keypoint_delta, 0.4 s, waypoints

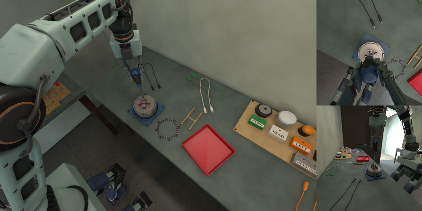R -132 439 432, 0 100 1, 100 0 8, 31. Base. Camera 689, -7 84 53, 100 9 0

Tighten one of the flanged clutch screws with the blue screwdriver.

R501497501507500500491500499 B500500500
